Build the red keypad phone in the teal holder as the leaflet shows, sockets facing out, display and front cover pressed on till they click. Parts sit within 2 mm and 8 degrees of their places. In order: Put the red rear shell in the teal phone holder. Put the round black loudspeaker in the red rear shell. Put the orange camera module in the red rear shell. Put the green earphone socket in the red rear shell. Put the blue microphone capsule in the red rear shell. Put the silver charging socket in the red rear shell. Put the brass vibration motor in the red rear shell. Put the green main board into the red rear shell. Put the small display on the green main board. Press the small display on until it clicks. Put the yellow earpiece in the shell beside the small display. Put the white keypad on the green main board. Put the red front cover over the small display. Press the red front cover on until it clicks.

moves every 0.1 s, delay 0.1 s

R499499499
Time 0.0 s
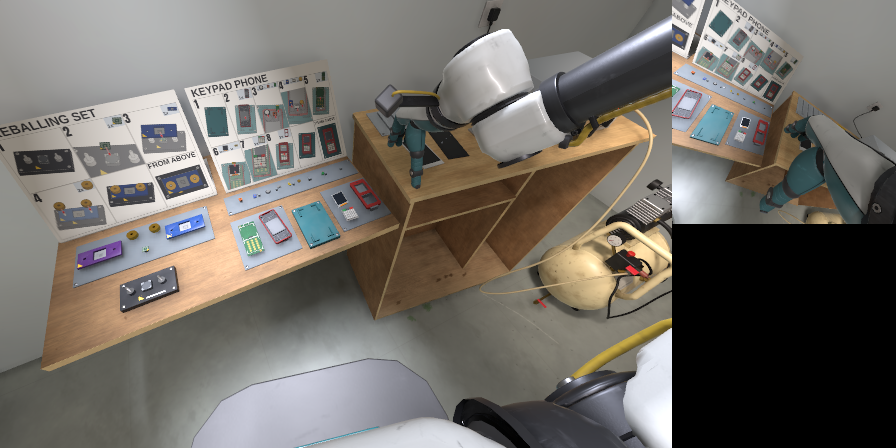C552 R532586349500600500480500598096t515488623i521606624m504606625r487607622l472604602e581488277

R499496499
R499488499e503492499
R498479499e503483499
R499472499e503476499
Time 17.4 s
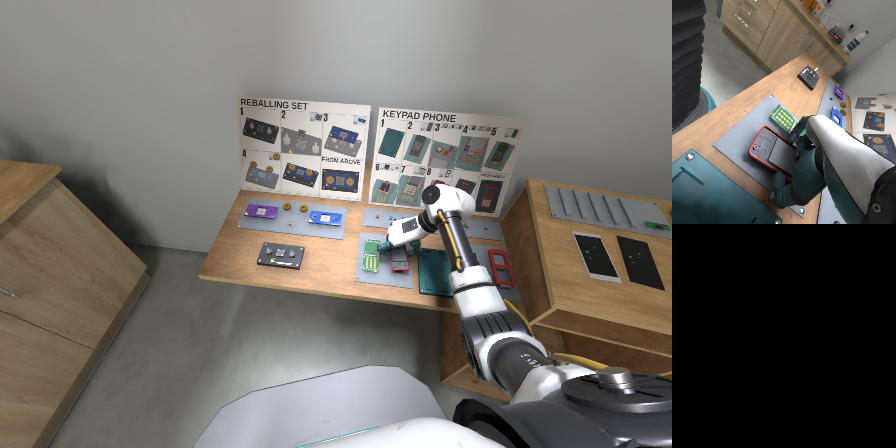C551 R544672354501600500400501500030t516516608i516577608m506544567r490541560l479541553e565622279

R532482482500506499500
R543488478500508498500
R546495476500508499500
R539502480500507499500
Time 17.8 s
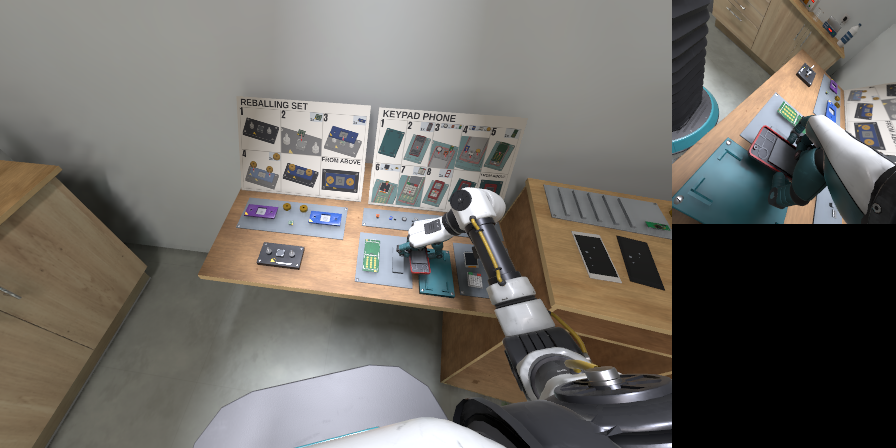C551 R559666348503600500400502509030t516516608i516577608m506544567r490541560l479541553e580619271

R527507486500505499500
R513512492
R505514496500502500500
R500511500500501500500
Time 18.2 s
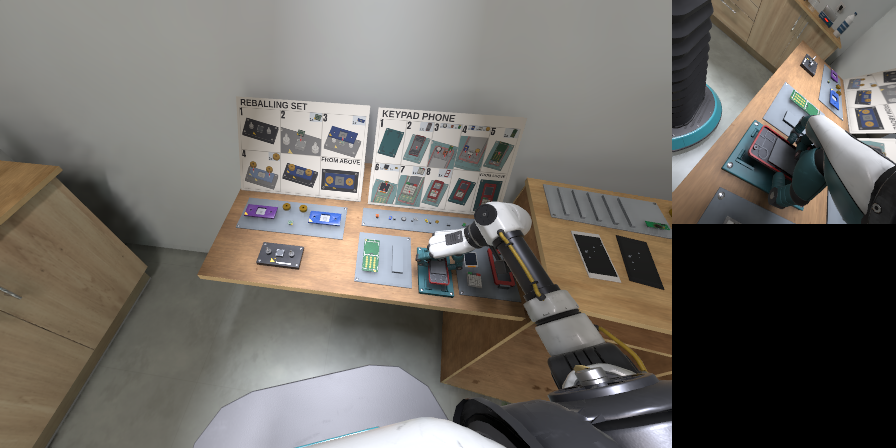C551 R568670343503600500401503515030t516516608i516577608m506544567r490541560l479541553e592614263

R500506500
R499501500
hold
hold
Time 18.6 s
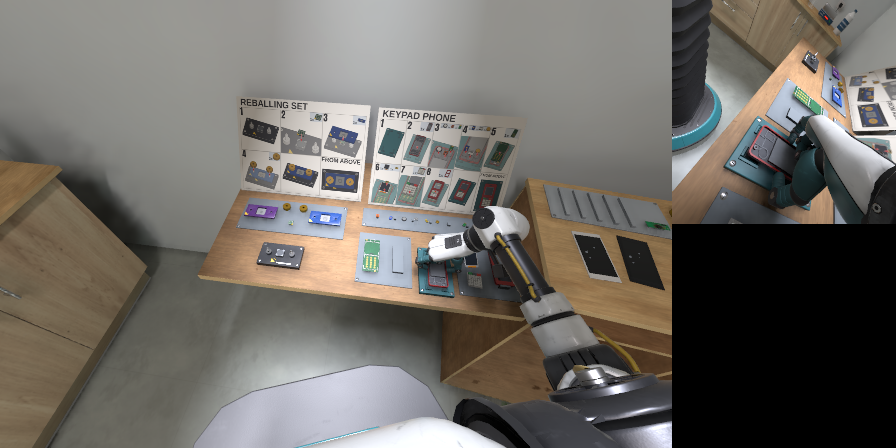C551 R569673343503600500401503516030t516516608i516577608m506544567r490541560l479541553e591615263

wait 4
R499499500
hold
R499498500
hold
hold
hold
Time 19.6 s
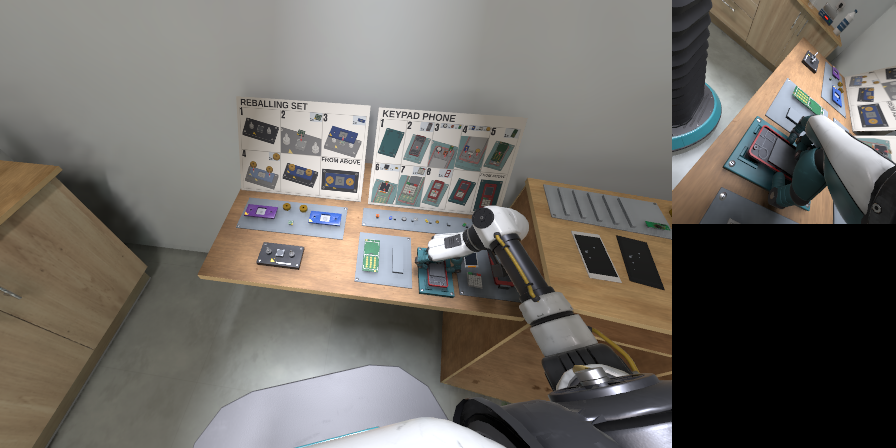C551 R569673343503600500401503516030t516516608i516577608m506544567r490541560l479541553e591615263

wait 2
R499499500501500500500
R499499500502499501500
R499498499503499502500
R500498499
R499500500501499501500
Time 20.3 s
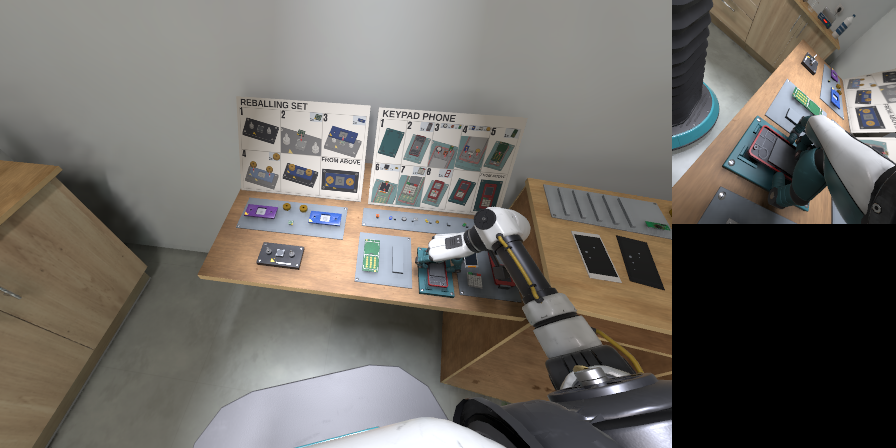C551 R569673343501600503401501515030t516516608i516577608m506544567r490541560l479541553e592615263

R499502500
R498503500
R499504499
R499503499
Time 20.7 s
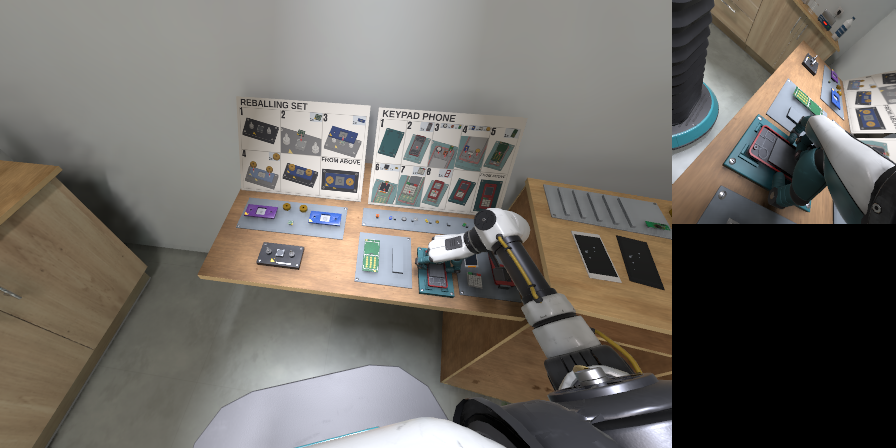C551 R568674343501600503401500514030t516516608i516577608m506544567r490541560l479541553e591615263

hold
hold
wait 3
R500500500
R500500500500501500500
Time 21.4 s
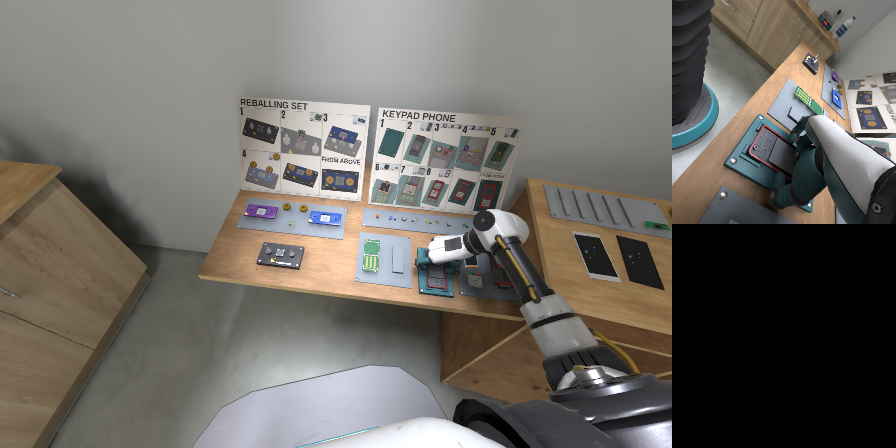C551 R569675343501600503401500514030t516516607i516577608m506544567r490541560l479541553e591615263

hold
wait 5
Rt500501500i500499500
Rt500499500i500499500
Rt500498501i500502502
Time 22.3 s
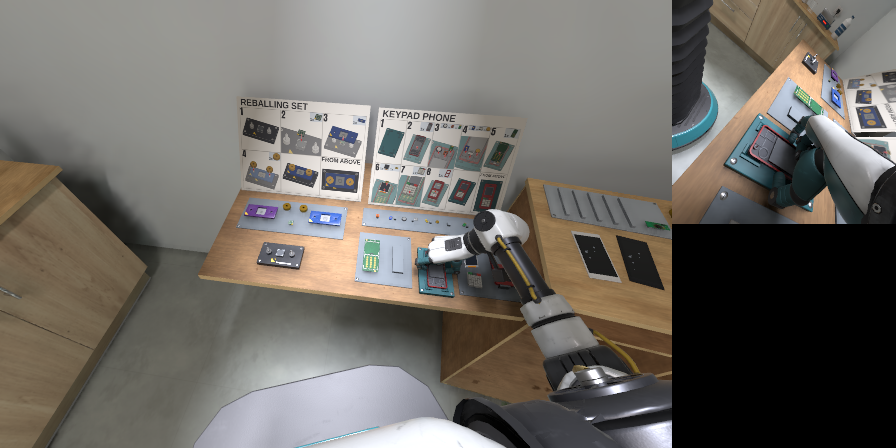C551 R569675343501600503401500515030t516516607i516577607m506544567r490541560l479541553e591615263

R499500500t499496502i499503504
Rt499497502
hold
Ri499504503
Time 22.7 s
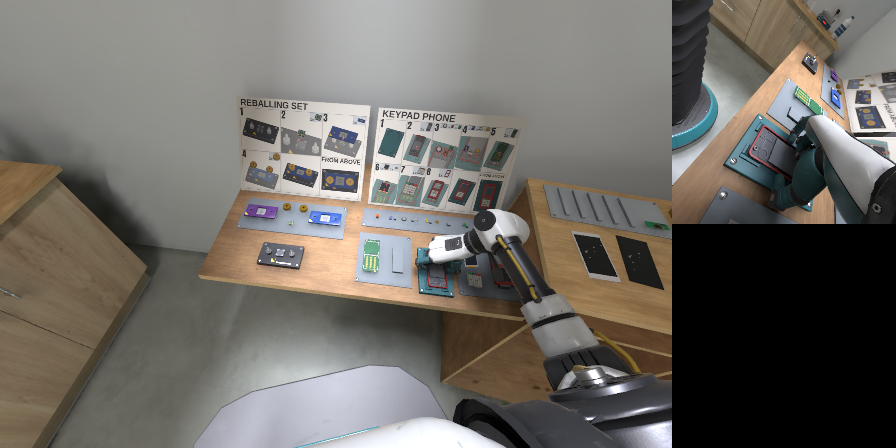C551 R569675343500600503401500515033t515513608i516577609m506544567r490541560l479541553e591615263

R499500500i499505503
R499500500499500499500t500499501i499506503
R499500500
Ri499506502
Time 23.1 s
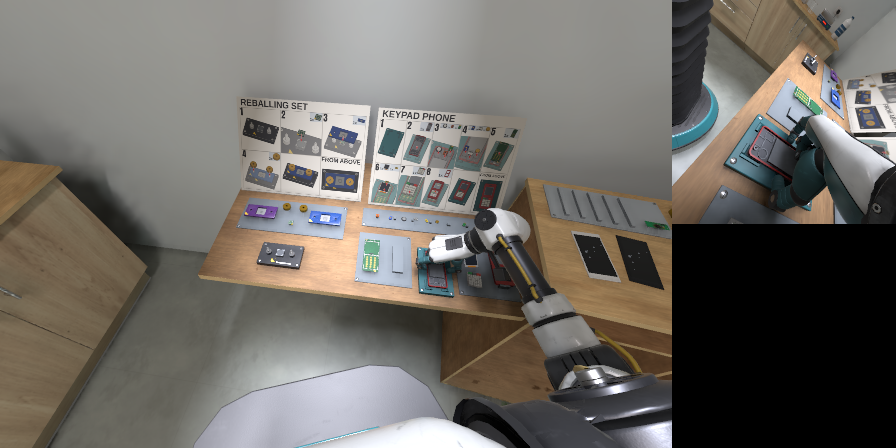C551 R569674343501600503401500515034t515513609i516579611m506544567r490541560l479541553e591615263

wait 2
Ri499505502
Rt500500499i499505502
hold
Ri499505502
hold
Ri499505502
hold
Ri499505502
hold
R498500500
R498497500
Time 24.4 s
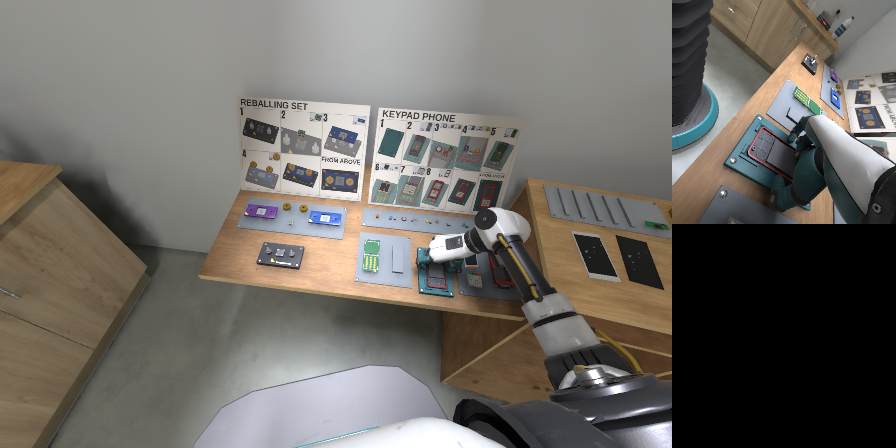C551 R569674343501600503401500515035t515513609i515581612m506544567r490541560l479541553e591615263

R498490501500501500500i500504501
R498484503500502500500t501506498i501495496m500499508r500499506l500498506
R495484512500508500500t502514498i503486495
R492488524499515500500i502486496
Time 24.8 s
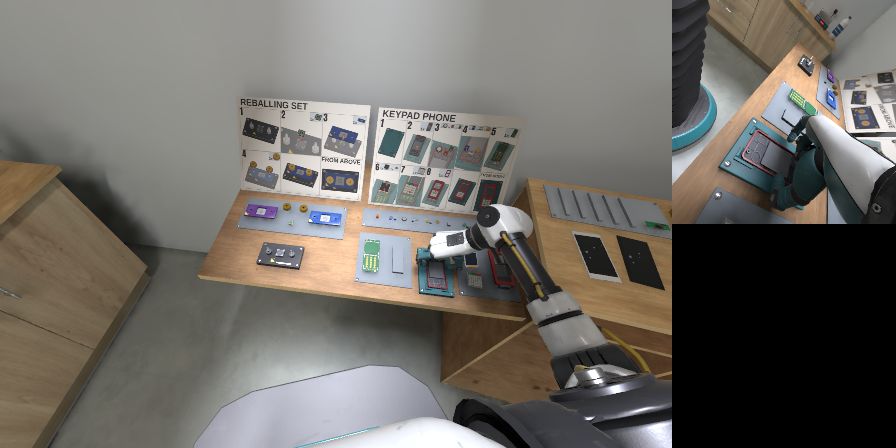C551 R568670344500600503401500517031t516516608i515581611m506543571r490540563l479539557e593614263

R487493540499525500500t501510499i501490498
R484496552499532500500i501494499
R481498559500537500500t500499500i500499499
R481499560500538500500t499494499i500497499m500500498r500500499l500500499
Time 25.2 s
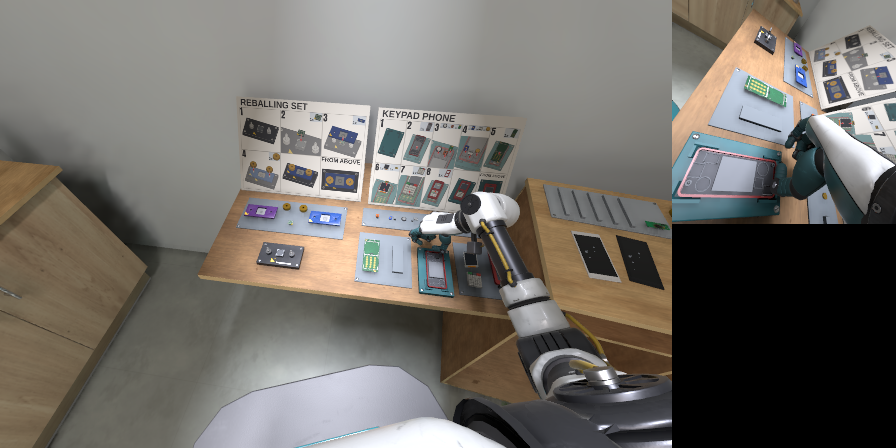C551 R563668361500600500414500551012t517528607i517568608m506543574r490540566l479539559e584617270

R481499560500538500500t500499500i500497500m500501500r500500501l501500500
R483500556500535500500t500499500i500500501m500500501
R486504545501528500500t500503499i500499499m500500499r500500499l500500499
R490509531501520499500t500503500i500499500m499500500r499500500l500500501
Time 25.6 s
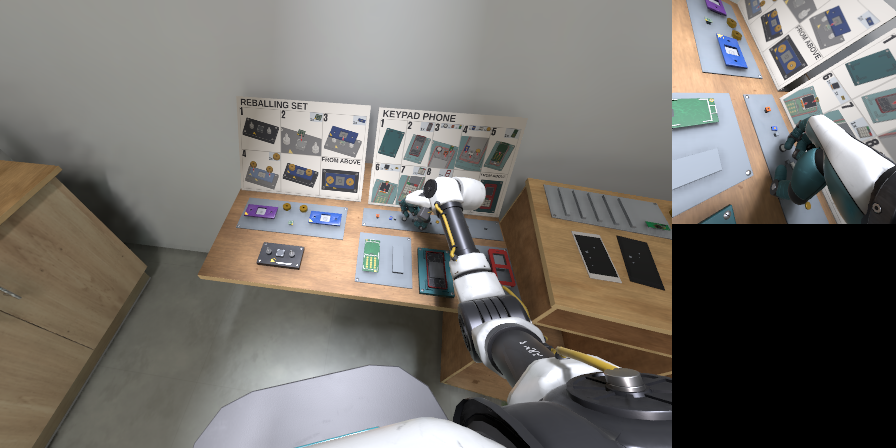C551 R557668385499600499450501587015t517525606i517567608m506544574r490540566l479539559e565618285

R494513515501511499500t500501499i500497499m500500499r500500499l500501500
R497514505501505499500t500502500i500497500m500500497r500501498l500501498
R500511499t501500500i500499500m500500501r500500501l500500501
R499506499t500503500i500498500m500500499r500500499l500500499
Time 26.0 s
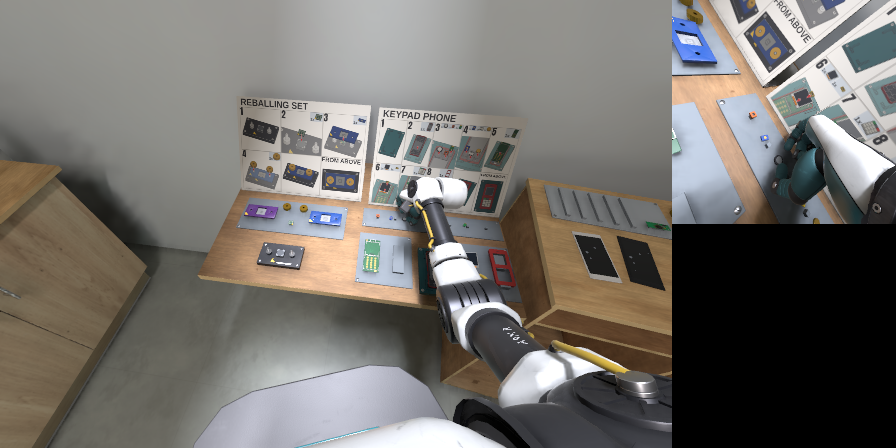C551 R555674391499600499463500593011t517528606i518564607m506544572r490541564l479540558e556616291

Rt501501501i500501501m500500502r500500502l500500501
Rr500500501l500500501
Rt500499500m500500502
hold
hold
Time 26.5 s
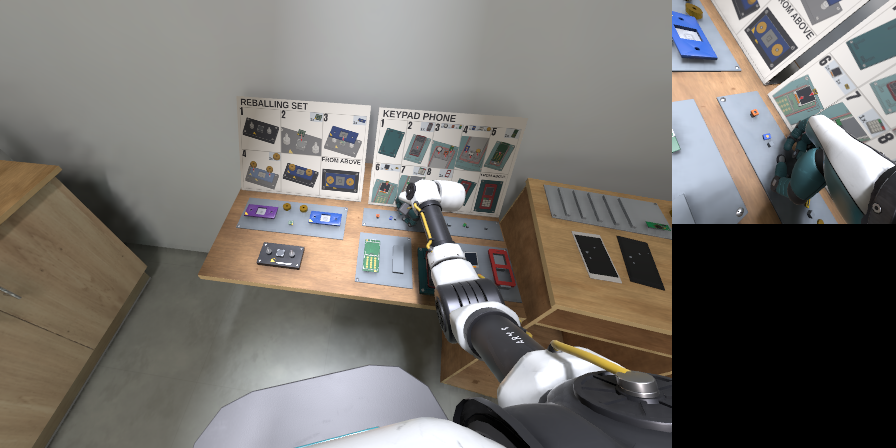C551 R555675391500600500463500593010t517529606i518565608m506543574r490540566l478539560e555616291

hold
hold
R500498498
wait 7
R500500499
R499502499
R499504499
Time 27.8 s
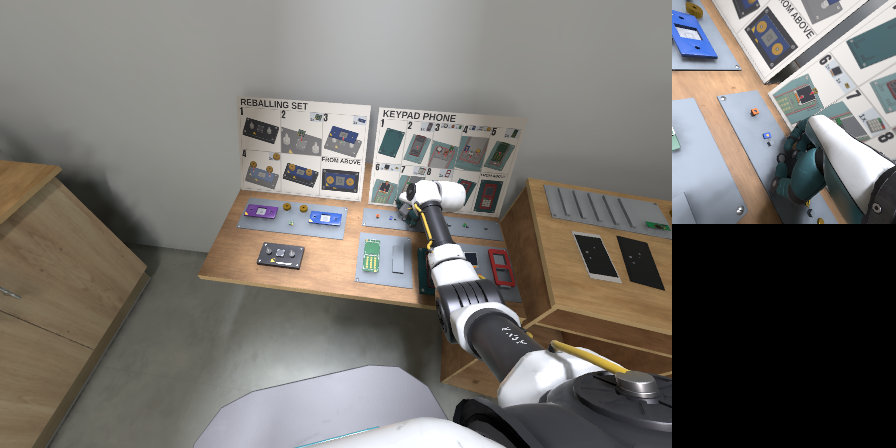C551 R555676391500600500463500593011t517529606i518565608m506543574r490540566l478539560e556616291

R499503499
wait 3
R499499498i499501500
R499498498
hold
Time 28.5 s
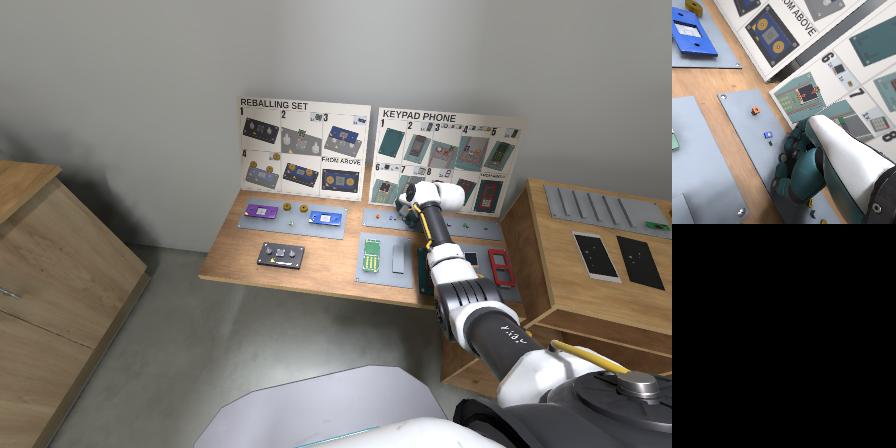C551 R555677391500600500463500593010t517529606i518565607m506543574r490540566l478539560e555616292

R500497499
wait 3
Rt500505500i500495500
hold
R499498498i501495500
